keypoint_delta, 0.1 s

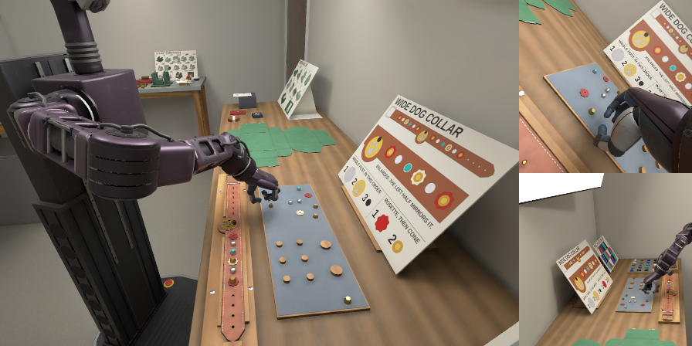R -1 420 605, 0 100 0, 96 0 28, 7, tips 15 26 90, 15 53 92, 6 37 62, -8 34 56, -18 33 50. Camera 1339, -2 48 88, 100 4 0

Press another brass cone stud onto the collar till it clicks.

R513512520497501500506501501t500499499i500500500m500500500r500501500l501500499
